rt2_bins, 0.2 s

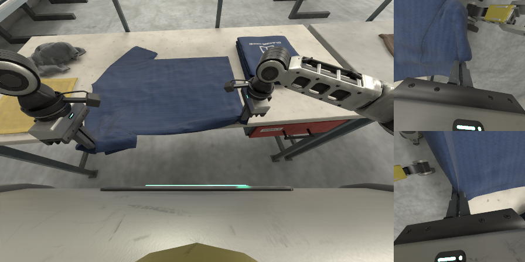R 384 -177 850, 0 0 -100, 100 8 0, 4. L 254 311 902, -20 -2 -98, -97 -9 20, 4. Base. Head 0 62. Camera 104 0 1257, 47 0 -88, 0 -100 0

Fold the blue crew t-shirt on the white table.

0 118 129 129 128 128 128 255 119 129 131 128 132 128 240 128 128 128 128 128
